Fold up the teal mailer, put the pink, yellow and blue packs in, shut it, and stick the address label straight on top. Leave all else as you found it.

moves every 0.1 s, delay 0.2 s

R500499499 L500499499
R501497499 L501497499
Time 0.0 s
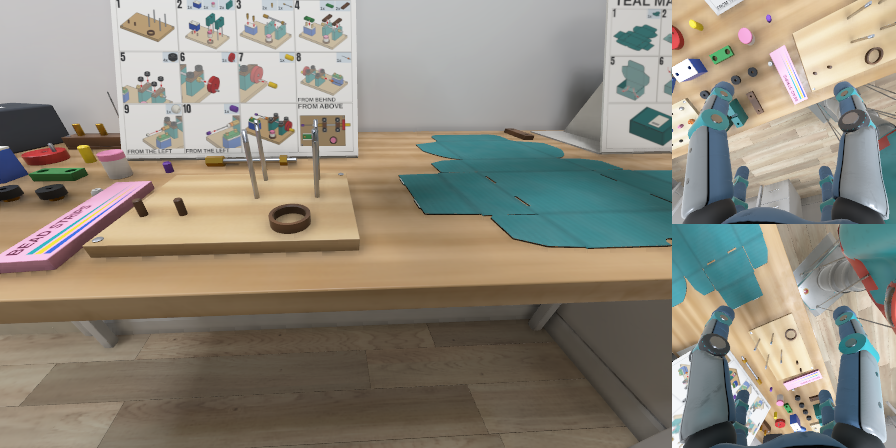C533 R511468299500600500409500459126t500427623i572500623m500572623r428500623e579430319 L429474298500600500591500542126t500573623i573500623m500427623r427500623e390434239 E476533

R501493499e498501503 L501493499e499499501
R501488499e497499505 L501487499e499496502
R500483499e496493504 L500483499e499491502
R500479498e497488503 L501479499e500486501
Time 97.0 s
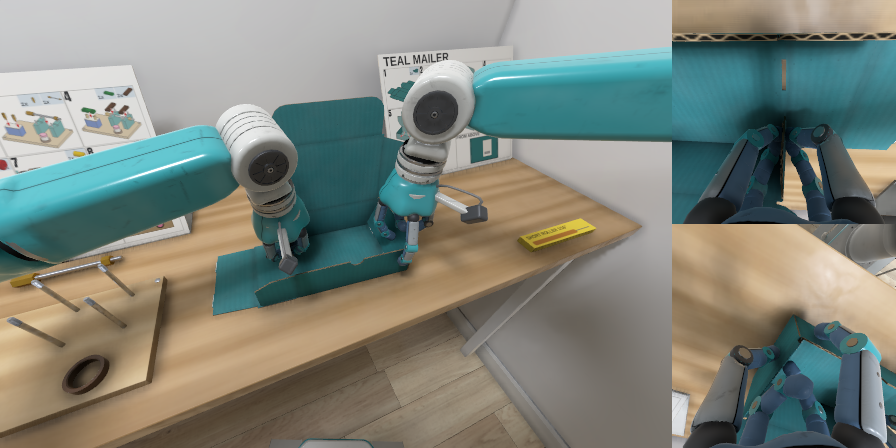C543 R530574322498600505400498498009t500485622i550500623m500507621r517500579e592507284 L481582322501598522453520414001t500508620i506500623m500493623r491500623e422530268 E501543

Lt501495497i487501492r507501496
Lt501495497i487501492r507501496
Rm500491495 Lt501495497i487501492r507501496
Lt501495497i487501492r507501497
Lt501495497i487501492r507501497
R500500499500499501500 Lt501495497i487501492r507501497
R500505499499498505500 Lt501495497i487501492r507501496
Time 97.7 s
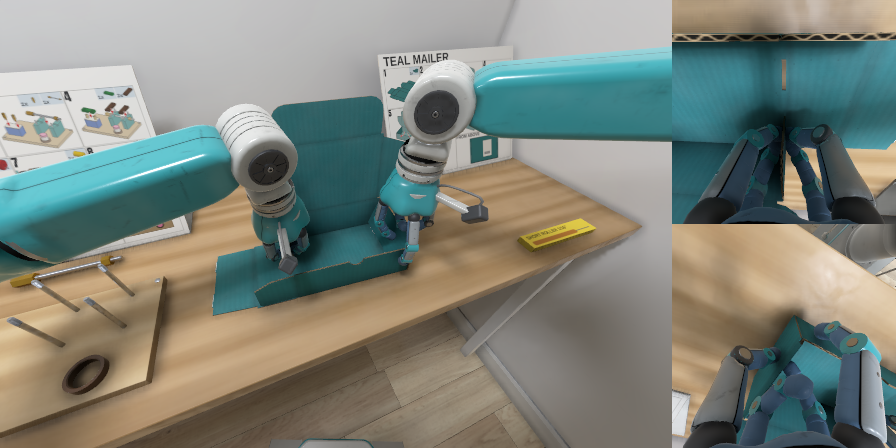C543 R530574322498600505400498498008t500487622i550500623m500508621r517500579e593506284 L481582322501598522453520414001t500508620i506500623m500493623r491500623e422530268 E501543

R500508499498497509500 Lt501495497i487501492r507501496
R500510499497497510500 Lt501495497i487501492r507501496
R499512499497497508500 Lt501495497i487501492r507501496
R498511499498498505500 Lt501495497i487501492r507501496
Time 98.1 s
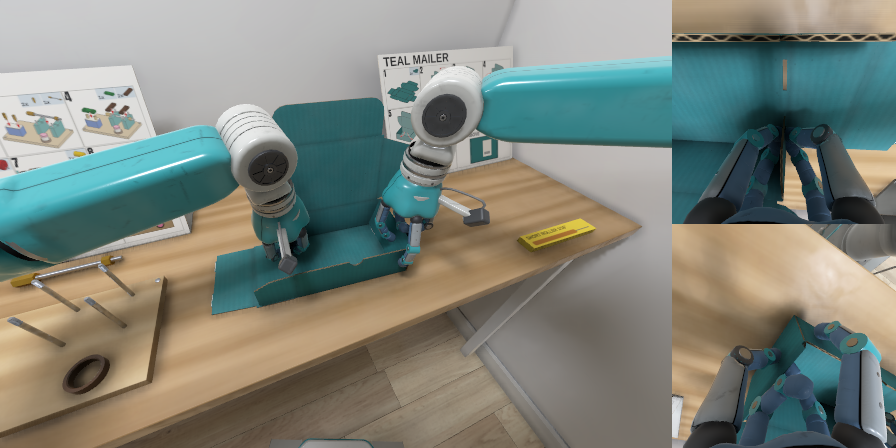C543 R530576322491600503401491495007t500488621i550500623m500507621r517500579e595508283 L481582322500597522453520414001t500508620i506500623m500493623r491500623e422530268 E501543

R499512498r500500502 Lt501495497i487501492r507501496
R499513498r499500505 Lt501495497i487501492r507501496
R499513498i499500501r498500508 Lt501495497i487501492r507501496
Ri498500501r497500509 Lt501495497i487501492r507501496
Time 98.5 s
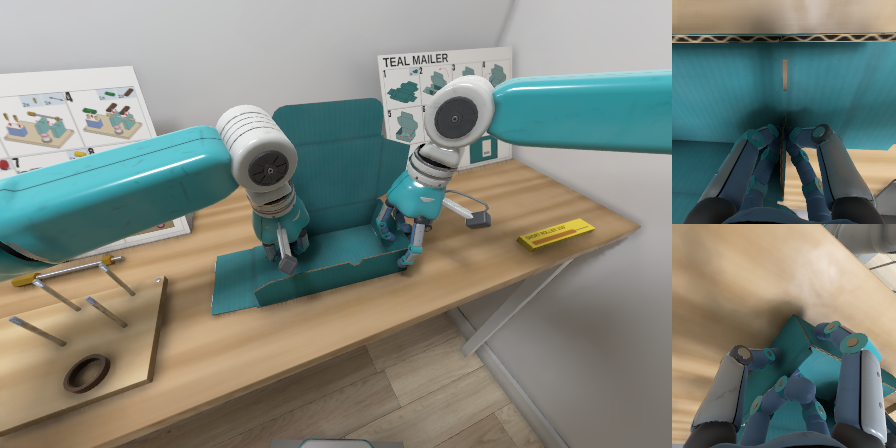C543 R530577323483599501402483492006t500487621i550500623m500506620r518500575e596509282 L481582322500597522453520414001t500508620i506500623m500493623r491500623e422530268 E501543

R500511497 Lt501495497i487501492r507501496
Li487501492r507501497
Lt501495497i487501492r507501496
Lt501495497i487501492r507501496
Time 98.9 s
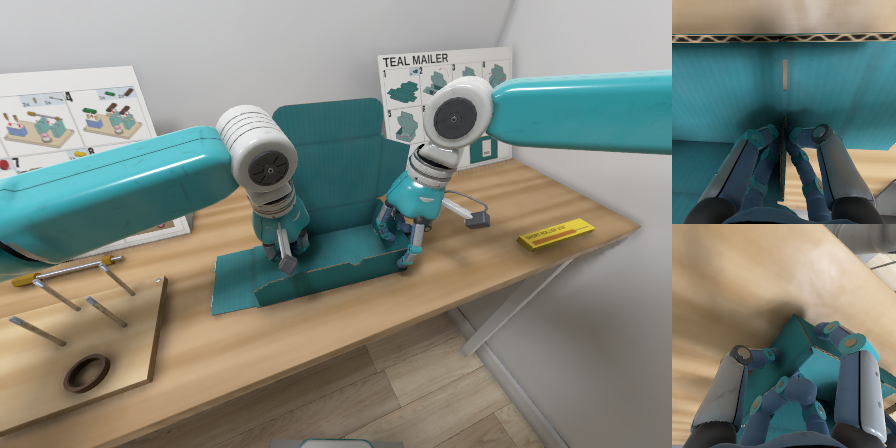C543 R530577323484599501402484492006t500487621i550500624m500506620r518500575e596509282 L481582322501597522453520414001t500508620i506500623m500493623r491500623e422530268 E501543

Lt501495497i487501492r507501496
Li487501492r507501497
Li487501492r507501497
Lt501495497i487501492r507501496
Lt501495497i487501492r507501496
Ri486500499m500489492r498500506 Lt501495497i487501492r507501496
Rr497500509 Lt501495498i487501492r507501497
Rr496500510 Lt501495498i487501492r507501497
Rm500489493 Lt501495497i487501492r507501496
Lt501495497i487501492r507501496
